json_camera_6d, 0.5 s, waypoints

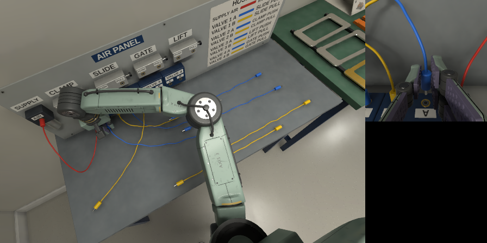R -301 22 737, 1 30 95, -88 46 -14, 13. Base. Camera 753, -8 -44 -89
{"arm": {"position": [-0.301, 0.022, 0.737], "rotation": [0.476, 0.837, -0.269, -0.879, 0.456, -0.139], "gripper": 0.013}, "base": [0.000, 0.000, 0.000]}

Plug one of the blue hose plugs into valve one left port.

{"arm": {"position": [-0.309, 0.010, 0.755], "rotation": [0.477, 0.839, -0.262, -0.879, 0.455, -0.141], "gripper": 0.000}, "base": [0.000, 0.000, 0.000]}
